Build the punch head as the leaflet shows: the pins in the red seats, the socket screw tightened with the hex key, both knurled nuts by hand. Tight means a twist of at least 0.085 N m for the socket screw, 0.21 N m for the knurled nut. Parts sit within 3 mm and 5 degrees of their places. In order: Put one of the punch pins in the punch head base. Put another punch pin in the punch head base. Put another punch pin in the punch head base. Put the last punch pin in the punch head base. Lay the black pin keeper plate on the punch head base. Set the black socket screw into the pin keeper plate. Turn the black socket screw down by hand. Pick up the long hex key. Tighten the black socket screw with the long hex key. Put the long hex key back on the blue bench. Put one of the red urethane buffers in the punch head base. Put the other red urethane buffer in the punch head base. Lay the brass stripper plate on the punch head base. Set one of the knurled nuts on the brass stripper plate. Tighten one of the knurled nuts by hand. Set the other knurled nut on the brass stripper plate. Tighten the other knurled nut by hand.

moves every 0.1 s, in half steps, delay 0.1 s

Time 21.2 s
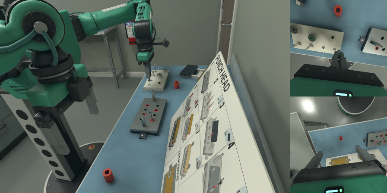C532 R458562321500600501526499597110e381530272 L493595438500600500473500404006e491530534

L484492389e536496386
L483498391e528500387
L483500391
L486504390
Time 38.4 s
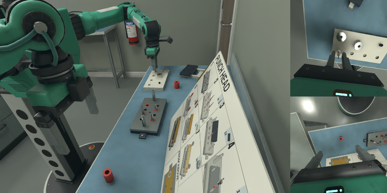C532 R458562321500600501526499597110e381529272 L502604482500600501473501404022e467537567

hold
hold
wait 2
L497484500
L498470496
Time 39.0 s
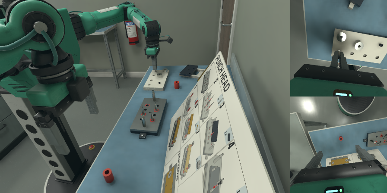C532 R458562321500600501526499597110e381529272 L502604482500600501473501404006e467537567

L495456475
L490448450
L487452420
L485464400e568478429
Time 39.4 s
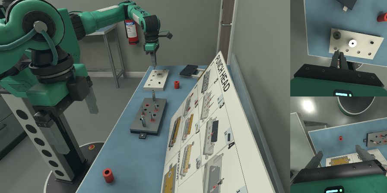C532 R458562321500600501526499597110e381529272 L501596477500600500473501404006e470534564

L484476392e573482415
L483482391e569486407
L481488389e565490403
L481492389497500500500e557492399
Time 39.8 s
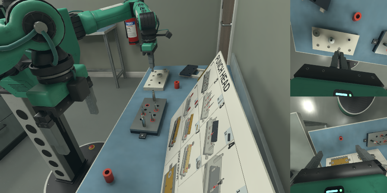C532 R458562321500600501526499597110e381529272 L498591458500600501473501404006e484530546

L481496389e551496394
L483502391e545498389
L483506391e538500391
L483510391
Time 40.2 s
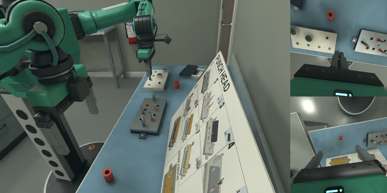C532 R458562321500600501526499597110e381529272 L494590431499600500473500404006e495529524

L483518394
L484526399
L487532420
L490532447
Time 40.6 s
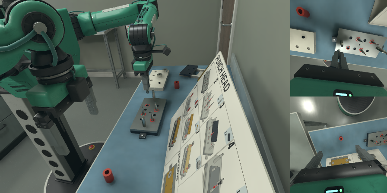C532 R458562321500600501526499597110e381529272 L490594408499600500473500404006e500531501

L495526475
L498518493e500504487
L500510500e500500497
Re504500501 L499504502
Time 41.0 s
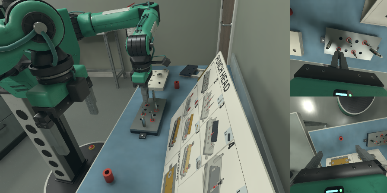C532 R458562321500600501526499597110e381529272 L489600400499600500473499404006e501534493

hold
hold
hold
hold
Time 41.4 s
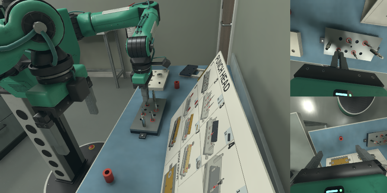C532 R458562321500600501526499597110e381529272 L489601400499600499473499404006e501533492

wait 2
L499498504
hold
L499498504
hold
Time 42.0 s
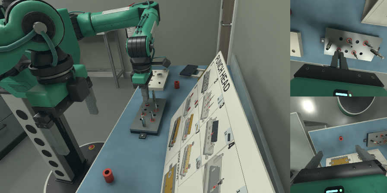C532 R458562321500600501526499597110e381529272 L489601400499600499473499404006e501533493

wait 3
L499500502498500499500
L499504502
L499508502
L499508502
L499508502
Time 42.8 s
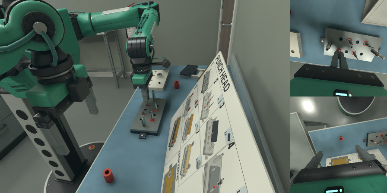C532 R458562321500600501526499597110e381529272 L489601400500600499473499404006e501534493

L499508502
L499508502
hold
L499502502
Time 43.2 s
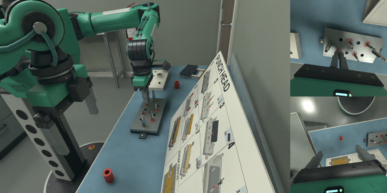C532 R458562321500600501526499597110e381529272 L489604400500600499473499404006e501535492

hold
hold
L499498502
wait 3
L499498502500500500512
hold
hold
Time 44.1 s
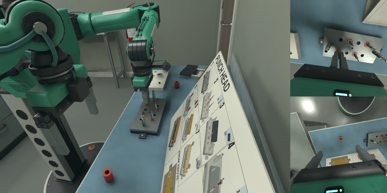C532 R458562321500600501526499597110e381529272 L489604400500600499473499404012e501535492

hold
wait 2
L497480503
L500458506
L510442516500506500500
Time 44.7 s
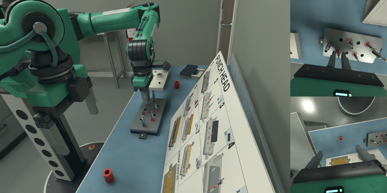C532 R458562321500600501526499597110e381529272 L489603400500600499473499404018e501535492

L521440534500516500540
L542452559500536500540
L557468581500554500540e491488579
L567484591499566502524e487496583
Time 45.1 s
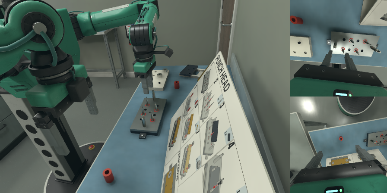C532 R458562321500600501526499597110e381529272 L494591406500600499461499408052e500530500

L568492593499570502500e484502581
L568498593500570500500e482508574
L568500593500570500500e480508570
L567504591500570500500
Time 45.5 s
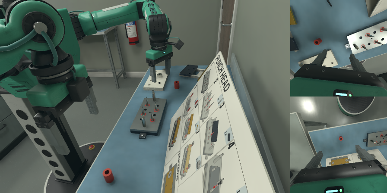C532 R458562321500600501526499597110e381529272 L509589425499600499422499437076e497529518

L568508593500570500500
L568512593498570499500
L568512590498570499500e477512551
L567516588500570497500e479510543
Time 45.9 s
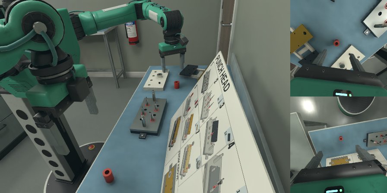C532 R458562321500600501526499597110e381529272 L524591444499600499401499483076e492532532

L567520588501570498500e483506533
L567526588500570500500
L563528583498564499500
L549532568498546499500
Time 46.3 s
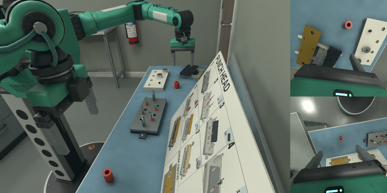C532 R458562321500600501526499597110e381529272 L537595460499600500404499527076e488534541

L534530550501526498500
L518524526501512498500
L508516509
L500508503
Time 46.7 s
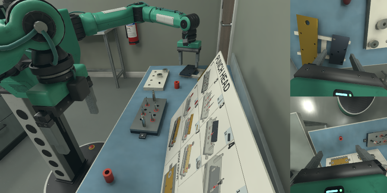C532 R458562321500600501526499597110e381529272 L547602473499600500416499554076e486538544

L497504500
L497500500
hold
hold
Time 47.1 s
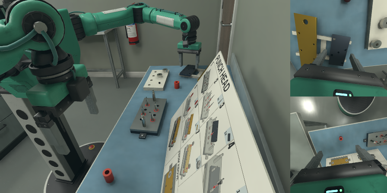C532 R458562321500600501526499597110e381529272 L547604473499600500416500554076e486538544

hold
hold
L498498499
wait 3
L497508503
L499518504
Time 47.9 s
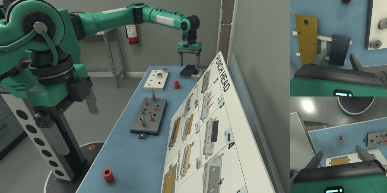C532 R458562321500600501526499597110e381529272 L548604473500600500416500554076e486538543

L499524504
L500522503
L499516502e502502494
Re504496501 L497508500
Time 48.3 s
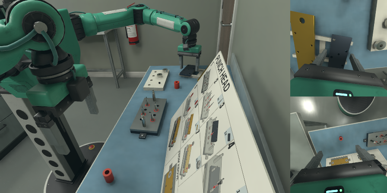C532 R458562321500600501526499597110e381529272 L548608474499600500416499554076e486540543

L497502500e503496497
Re507514501 Le503500497
hold
L499498502500500500464
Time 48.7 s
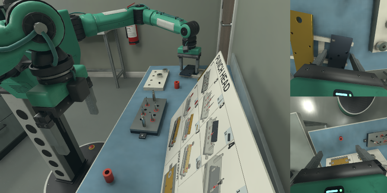C532 R458562321500600501526499597110e381530272 L548610474500600500416500555076e487540543

hold
hold
hold
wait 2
L496482499
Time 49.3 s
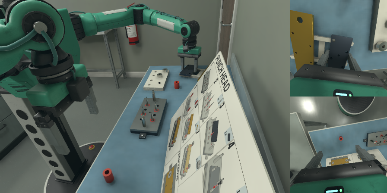C532 R458562321500600501526499597110e381529272 L548610474500600500416500554060e487540543

L492464494
L481446470498496499500
L463438445498494499500
L450444423500494500500
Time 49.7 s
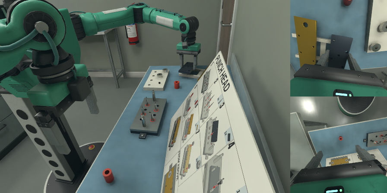C532 R458562321500600501526499597110e381529272 L545603470500600500415500553060e487538543

L445456416500492500500e521480463
L445464414500490500500e522482459
L445468414500490500500e524484450
Re504504501 L441474412500492500500e526490446
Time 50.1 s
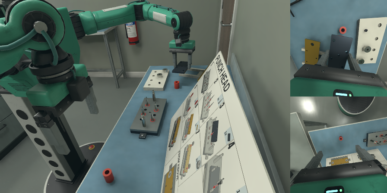C532 R458562321500600501526499597110e381528272 L534594452500600500412500547060e490534537

L441474412500492500500e524490444
L441474412498490499500e525488437
L441482412498490499500e523494436
L443482412500490500500e522490432
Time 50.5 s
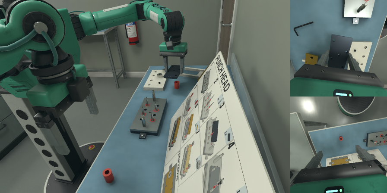C532 R458562321500600501526499597110e381529272 L521590434500600499409501541060e495532525

L442486414500492500500e521492423
L442486411500492500500e518494423
L442488411498490499500e515494421
L441492412498490499500e512496418
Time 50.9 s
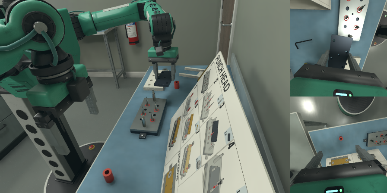C532 R458562321500600501526499597110e381529272 L509588415500600500406501535060e499530510

L441496412498490499500e509498413
L444502415499492502500e506504410
L447510420499492502500e502508415
L458516438e499510433
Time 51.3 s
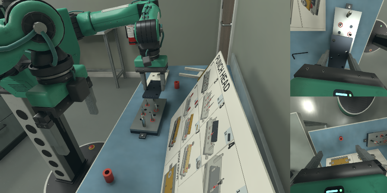C532 R458562321500600501526499597110e381528272 L497589396500600499404500529060e500529492

L468520457498498499500e498510451
L483516480
L492510494
L497506503
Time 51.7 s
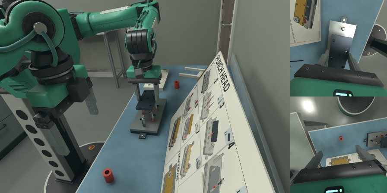C532 R458562321500600501526499597110e381529272 L491594388501600499404501527060e500531481

hold
hold
L499494502
hold
hold
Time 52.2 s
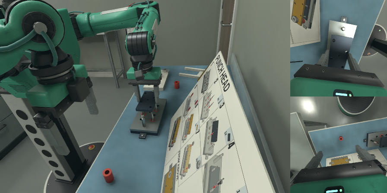C532 R458562321500600501526499597110e381529272 L491595388501600499404501527060e500532481

hold
hold
L499496504
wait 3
L497496503
L497498503502500501500
L497502503500500503500
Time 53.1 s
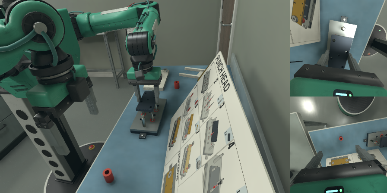C532 R458562321500600501526499597110e381529272 L491595388501600499404501527060e500532482

L499504502
L500506503
L497506503
L497506503
